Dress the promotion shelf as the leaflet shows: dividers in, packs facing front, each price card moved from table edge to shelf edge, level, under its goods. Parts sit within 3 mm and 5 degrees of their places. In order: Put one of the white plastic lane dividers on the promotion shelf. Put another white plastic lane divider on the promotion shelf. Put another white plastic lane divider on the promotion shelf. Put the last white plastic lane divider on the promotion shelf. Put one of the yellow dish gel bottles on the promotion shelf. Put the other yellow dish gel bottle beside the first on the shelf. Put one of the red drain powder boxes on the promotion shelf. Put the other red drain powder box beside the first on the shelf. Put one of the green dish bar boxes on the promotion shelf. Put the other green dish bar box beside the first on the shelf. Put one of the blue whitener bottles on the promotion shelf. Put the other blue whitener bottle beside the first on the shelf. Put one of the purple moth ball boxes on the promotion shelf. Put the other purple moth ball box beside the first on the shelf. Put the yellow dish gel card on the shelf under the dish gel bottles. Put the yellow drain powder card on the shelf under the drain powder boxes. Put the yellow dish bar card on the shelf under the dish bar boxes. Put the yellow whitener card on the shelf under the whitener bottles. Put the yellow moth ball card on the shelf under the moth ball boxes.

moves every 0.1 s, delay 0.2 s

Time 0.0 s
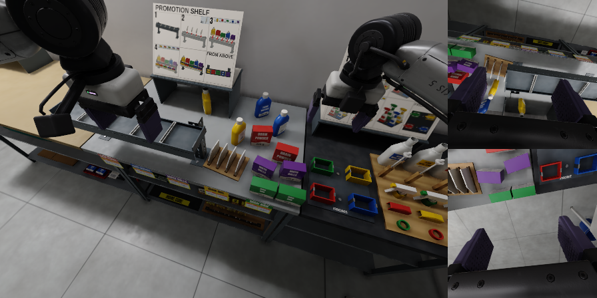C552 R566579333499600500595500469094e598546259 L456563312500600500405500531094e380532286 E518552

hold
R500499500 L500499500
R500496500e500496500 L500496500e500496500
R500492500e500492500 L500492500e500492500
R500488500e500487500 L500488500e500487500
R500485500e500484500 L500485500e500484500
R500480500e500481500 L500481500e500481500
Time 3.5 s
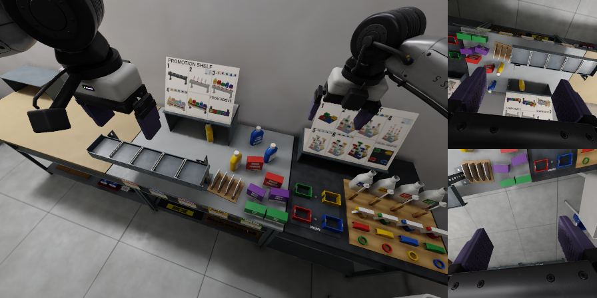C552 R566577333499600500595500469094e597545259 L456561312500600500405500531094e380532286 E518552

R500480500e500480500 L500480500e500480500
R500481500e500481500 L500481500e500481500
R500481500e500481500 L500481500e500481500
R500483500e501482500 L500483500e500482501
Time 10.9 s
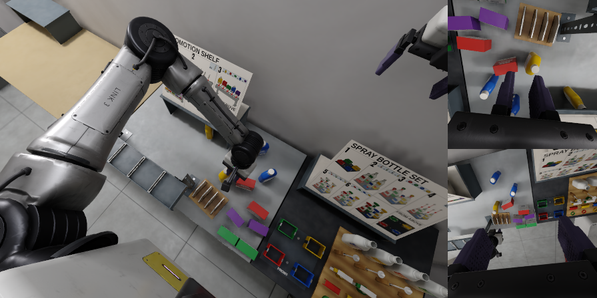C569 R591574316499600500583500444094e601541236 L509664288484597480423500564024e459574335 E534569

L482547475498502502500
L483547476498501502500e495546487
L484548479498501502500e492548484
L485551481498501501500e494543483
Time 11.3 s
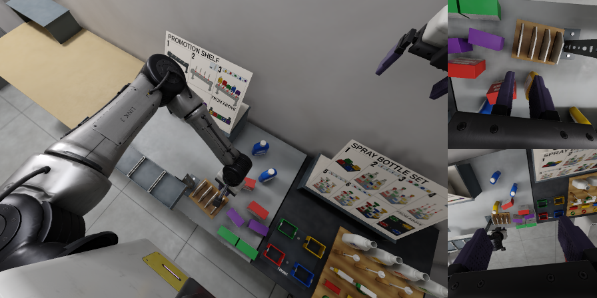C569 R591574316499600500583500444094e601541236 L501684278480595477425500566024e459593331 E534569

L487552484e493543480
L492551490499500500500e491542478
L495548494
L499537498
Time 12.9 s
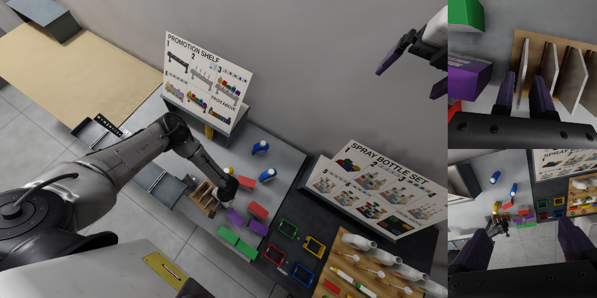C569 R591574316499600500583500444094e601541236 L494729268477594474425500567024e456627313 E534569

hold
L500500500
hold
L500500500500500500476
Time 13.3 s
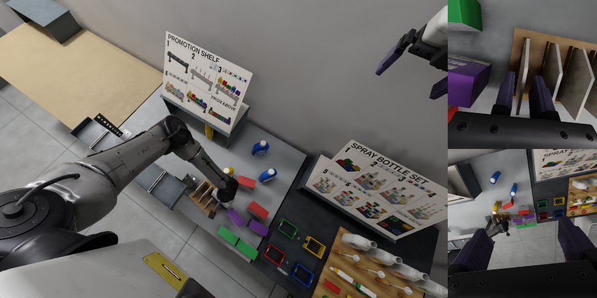C569 R591574316499600500583500444094e601541236 L494731268477594475425499567024e457629311 E534569

hold
L500500500
hold
hold
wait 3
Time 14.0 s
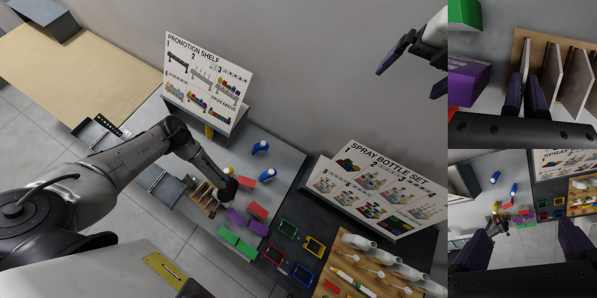C569 R591574316499600500583500444094e601541236 L494731268477594475425499567005e457629311 E534569

L500499500
L500496500
L500491501
L500485501e500490509
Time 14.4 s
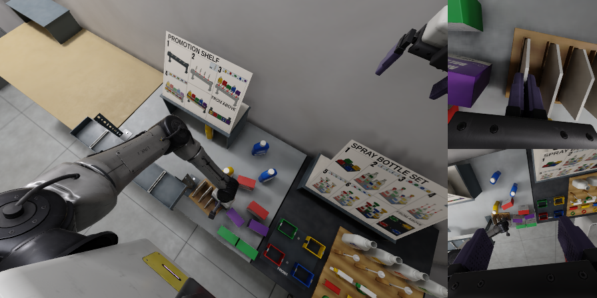C569 R591574316499600500583500444094e601541236 L494731268477594475425499567003e457629311 E534569

L499478501e499485513
L499465502e496479518
L497453504e492472523
L496446506e489468525
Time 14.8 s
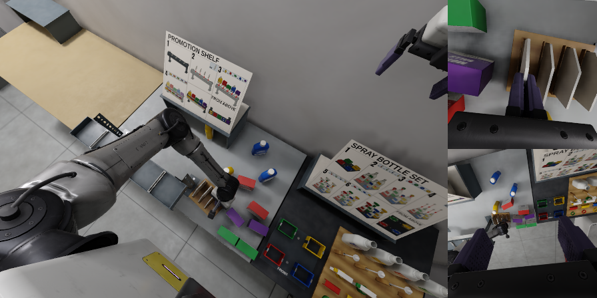C569 R591574316499600500583500444094e601541236 L494723268477594475425500567003e456625315 E534569

L493444509e485465525
L490444512499499501500e482464523
L488446516e478463522
L485449521500499501500e473462520
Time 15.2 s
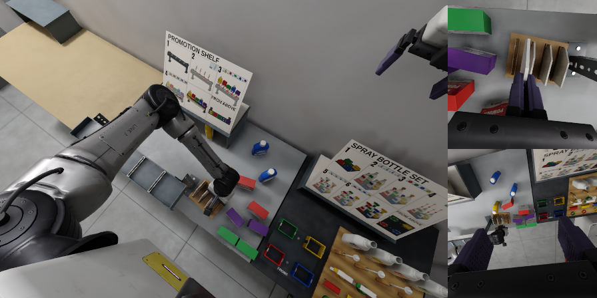C569 R591574316499600500583500444094e601541236 L492700272478594475425500566003e452612325 E534569

L481453526500498500500e467462517
L477459532
L473465536499499501500
L470472540499499501500
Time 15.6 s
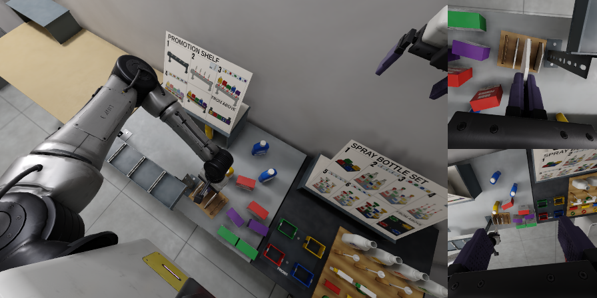C569 R591574316499600500583500444094e601541236 L486681279478594475424500565003e440596334 E534569

L468480543500498500500
L466487545e452476496
L465492545500499501500
L464494544500499501500
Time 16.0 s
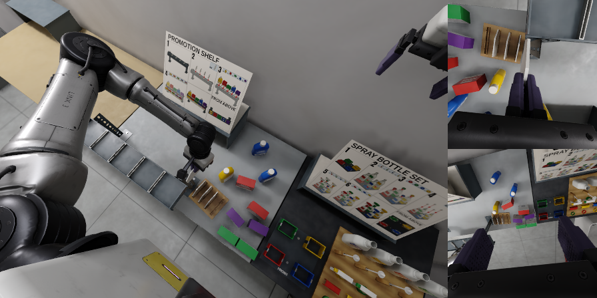C569 R591574316499600500583500444094e601541236 L474669296479594474423500563003e419583336 E534569

L461495542500498500500e453495484
L458495539e452496481
L455495537501499500500e459494481
L454495533501499501500
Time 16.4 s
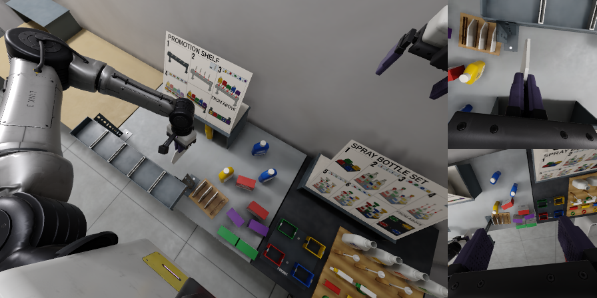C569 R591574316499600500583500444094e601541236 L458666314479594473421500562003e400577331 E534569

L451495530500498501500
L449495525
L447495522500499500500
L446495518501499500500
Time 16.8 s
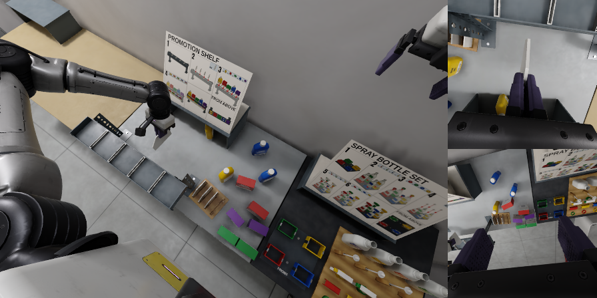C569 R591574316499600500583500444094e601541236 L435663330480594472420500560003e383574322 E534569

L445495514
L443495509500499501500
L443495506500498501500
L443496504500498500500
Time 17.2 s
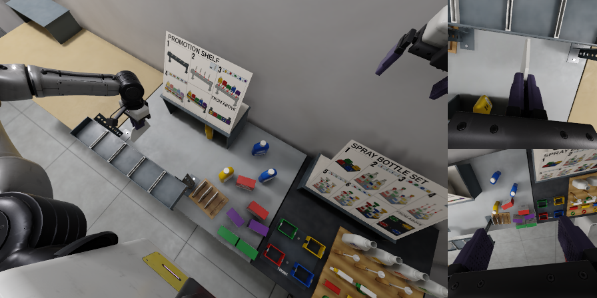C569 R591574316499600500583500444094e602541236 L412661337480594473419500559003e368572311 E534569

L443498503
L443501502500499500500e482499473
L443504502e486501477
L444510502500499500500e490501483
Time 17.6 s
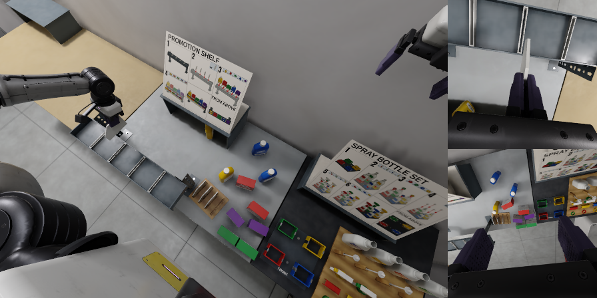C569 R591574316499600500583500444094e601541236 L388660339481594472418500557003e358571298 E534569

L447517502
L455527501500499501500
L466534501
L481532501
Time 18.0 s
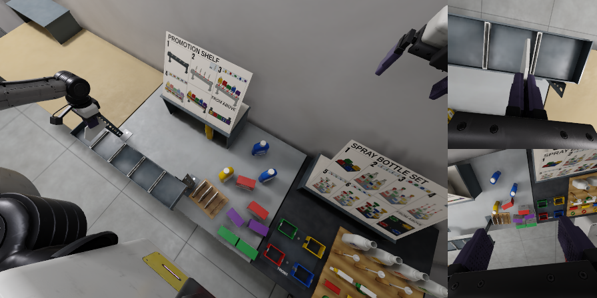C569 R591574316499600500583500444094e602541236 L367664339482594471417501556003e353571291 E534569

L492524501
L498513500501500500500
hold
hold
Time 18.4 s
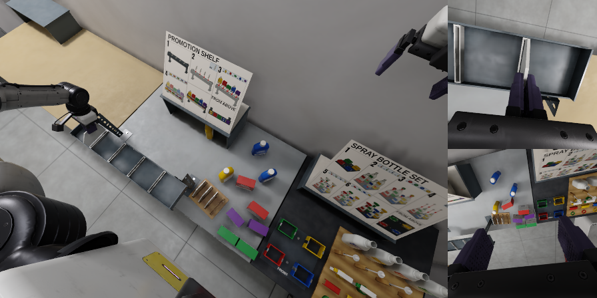C569 R591574316499600500583500444094e601541236 L357677339481594471417500556003e358573298 E534569

L501500500
hold
hold
L500501500
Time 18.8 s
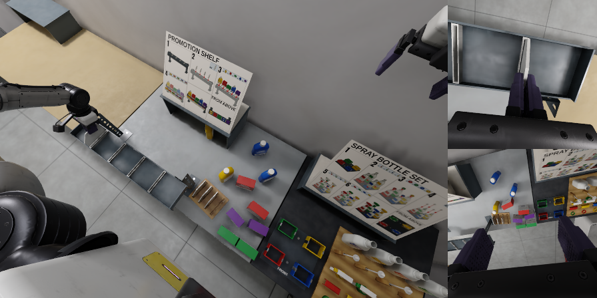C569 R591574316499600500583500444094e601541236 L357678339481594472417500555003e359573299 E534569

L500504500
L500505500
L500506500
L500506500
L500506500
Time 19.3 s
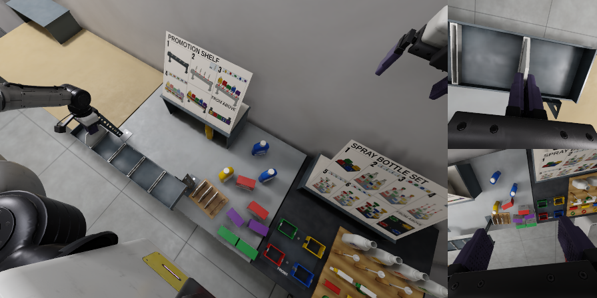C569 R591574316499600500583500444094e601541236 L357679339481594472417500555003e359573300 E534569

L501505500
L501505501
L500506501
hold
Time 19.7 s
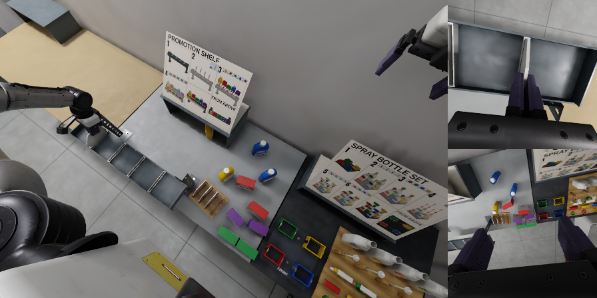C569 R591574316499600500583500444094e601541236 L357682339481594472417500555003e361574302 E534569

hold
L501500500
hold
hold
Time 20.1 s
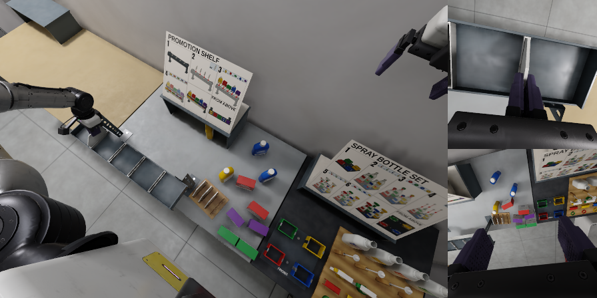C569 R591574316499600500583500444094e601541236 L357683339481594472417500556003e362574303 E534569

hold
hold
hold
L500500500500500500521
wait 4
L500500500
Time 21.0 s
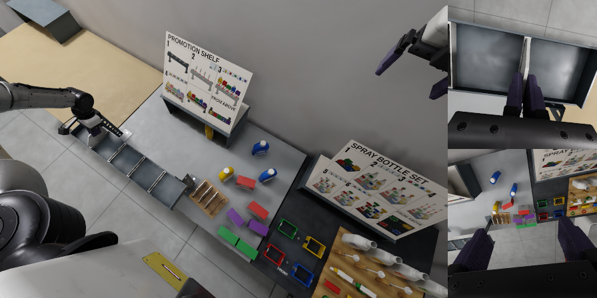C569 R591574316499600500583500444094e601541236 L357683339481594472417500555007e362574303 E534569

hold
hold
L500495500
L500486500
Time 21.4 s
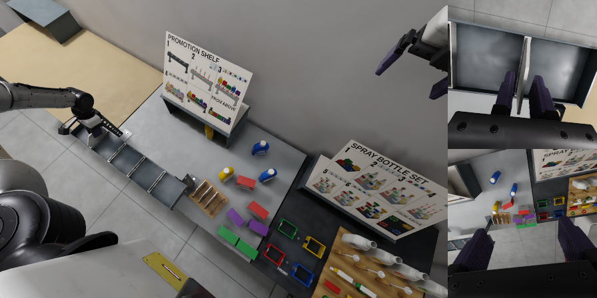C569 R591574316499600500583500444094e601541236 L357683339481594472417500555024e362574303 E534569

L505479497
L514476493e484492480
L527480486e487492483
L539488480500501500500e492494490
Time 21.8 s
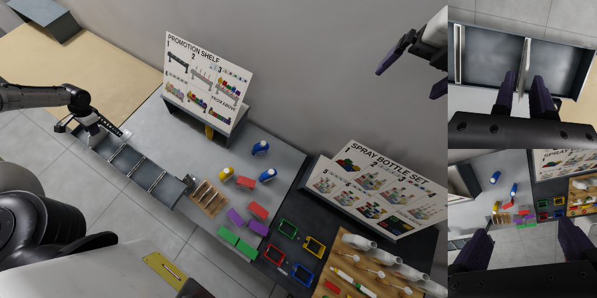C569 R591574316499600500583500444094e602541236 L358678339481594472417500555024e359573299 E534569

L547496476
L550500475500501499500
L550502475500502499500
L551503474499502500500
